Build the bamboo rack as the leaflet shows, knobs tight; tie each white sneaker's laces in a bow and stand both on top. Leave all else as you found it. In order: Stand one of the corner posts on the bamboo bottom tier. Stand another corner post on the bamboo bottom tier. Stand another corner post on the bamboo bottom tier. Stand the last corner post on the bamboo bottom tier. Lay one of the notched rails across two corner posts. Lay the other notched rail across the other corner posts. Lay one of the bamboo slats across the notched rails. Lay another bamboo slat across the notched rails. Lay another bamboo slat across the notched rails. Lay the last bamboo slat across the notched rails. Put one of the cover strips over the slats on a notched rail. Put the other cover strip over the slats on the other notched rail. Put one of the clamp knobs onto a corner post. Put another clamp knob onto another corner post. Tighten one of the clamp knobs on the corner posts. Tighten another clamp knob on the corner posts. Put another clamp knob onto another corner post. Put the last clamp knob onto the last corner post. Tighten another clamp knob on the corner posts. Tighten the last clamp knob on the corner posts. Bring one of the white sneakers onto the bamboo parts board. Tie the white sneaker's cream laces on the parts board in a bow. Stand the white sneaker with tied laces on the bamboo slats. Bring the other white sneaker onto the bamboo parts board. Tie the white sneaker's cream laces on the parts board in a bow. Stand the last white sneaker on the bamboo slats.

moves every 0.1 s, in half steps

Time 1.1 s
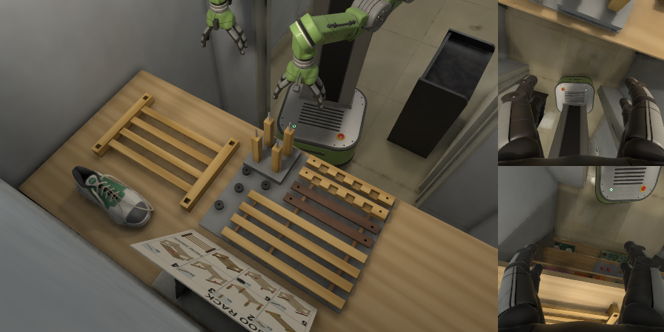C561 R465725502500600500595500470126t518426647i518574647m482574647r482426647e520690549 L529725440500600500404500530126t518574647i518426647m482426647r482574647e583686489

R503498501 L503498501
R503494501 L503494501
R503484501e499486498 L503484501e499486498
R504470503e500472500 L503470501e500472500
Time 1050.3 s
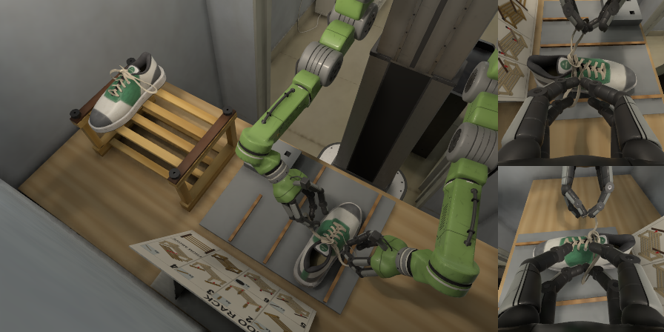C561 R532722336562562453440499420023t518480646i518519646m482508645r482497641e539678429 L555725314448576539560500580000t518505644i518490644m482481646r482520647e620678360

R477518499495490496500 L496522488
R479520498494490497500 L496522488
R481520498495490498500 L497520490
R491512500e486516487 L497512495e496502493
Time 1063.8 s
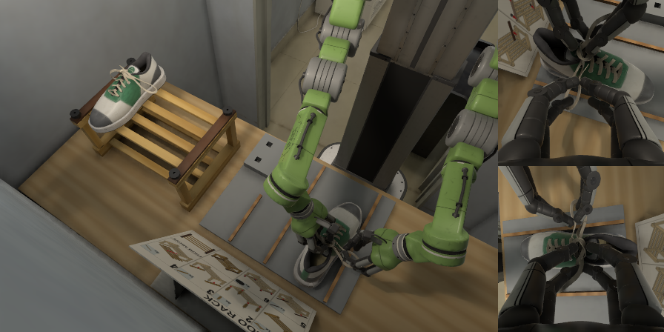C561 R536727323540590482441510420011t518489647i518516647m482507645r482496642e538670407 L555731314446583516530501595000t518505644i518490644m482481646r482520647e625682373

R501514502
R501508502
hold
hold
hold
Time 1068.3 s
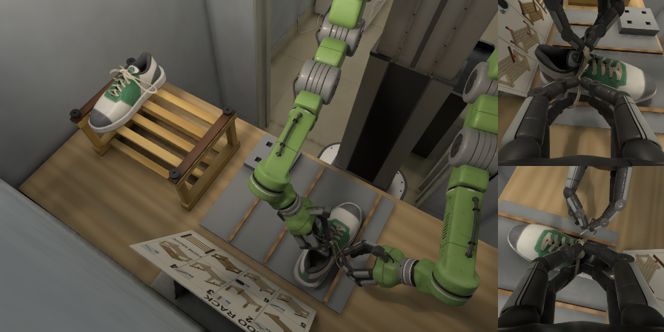C561 R535726321553580471471485405000t518496644i518510644m482506645r482495642e535675409 L553732311435567536549500587000t518505644i518490644m482481646r482520647e623681360

R500498500487482514500 L499496498499506498500
R501498502488482511500 L500498500499506498500
R500496500487482509500 L500498500497506499500
R500498500485482510500 L499498498497506499500
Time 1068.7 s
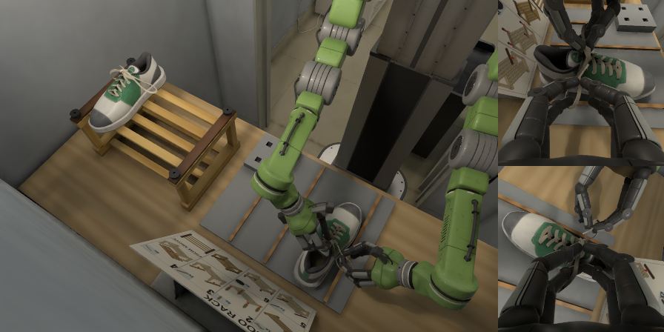C561 R535726321550581470486474404000t518496644i518510644m482506645r482495642e536676410 L553732310437568538553501585000t518505644i518490644m482481646r482520647e621680358

R500498500485480510500 L496496497499506498500
R500498500487480509500 L497498499499506498500
R501496497487482509500 L497498499499506498500
R502498499485482510500 L500498500499506498500
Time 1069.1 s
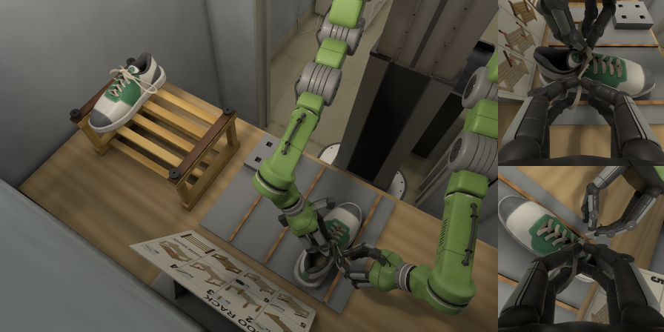C561 R535726320549582469499465406000t518496644i518510644m482506645r482495642e536677410 L552732309439568541556500583000t518505644i518490644m482481646r482520647e620679355

R501498502487482509500 L499496498499506498500
R501498502491488505500 L501498502499504498500
R501498502496496502500
L499498503
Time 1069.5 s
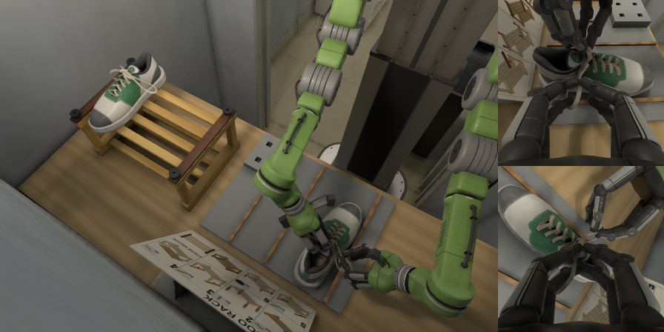C561 R535726320548582468509459409000t518496644i518510644m482506645r482495642e537678411 L552732309441569542558500581000t518505644i518490644m482481646r482520647e619678354

hold
hold
Rt500496501i500502501
Rt500491503i500506502
hold
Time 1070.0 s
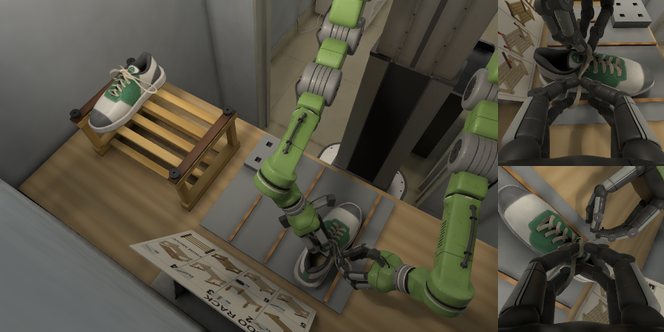C561 R535726320548582468509459409004t518492645i518512645m482506645r482495642e537678411 L552732309441569542558500581000t518505644i518490644m482481646r482520647e619678354

hold
Rt500499500
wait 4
R501490502497496504500 L505502502
R501482502497490508500 L507504501500498500500
